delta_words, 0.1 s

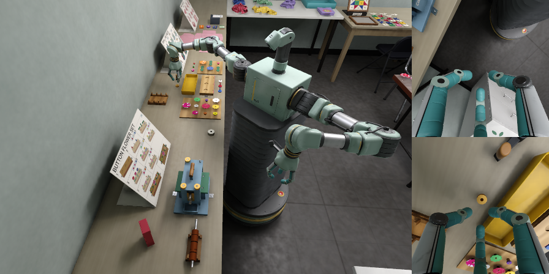R -220 976 1622, 0 100 -1, 100 -1 -8, 36, tips 0 -26 147, 22 13 147, -22 13 147. L 303 821 604, -9 100 4, 45 1 89, 36, tips 0 26 147, 22 -13 146, -23 -13 147. Base. Camera 1056, 0 70 71, 100 0 0

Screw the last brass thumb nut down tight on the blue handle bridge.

R left 3 down 16 away 16 ccw 1 open 1i500500500m500500500 L right 0 tipaway 0 close 1t500500500i500500500m500500500 B500500500
